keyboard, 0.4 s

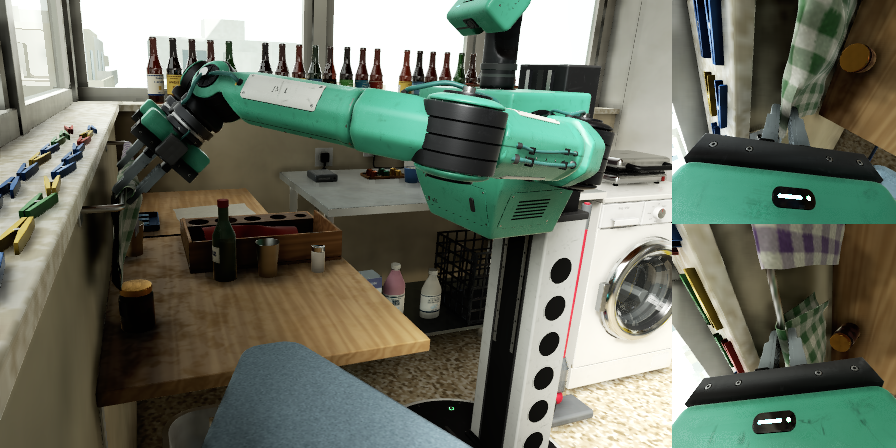R -380 182 955, -66 71 -23, 67 70 24, 13. L -309 183 763, -67 71 -23, 66 71 25, 13. Camera 450, 1 28 96, 100 -3 0

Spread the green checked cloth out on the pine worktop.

R> d2 r3 w1 x1 L> d2 r2 x1
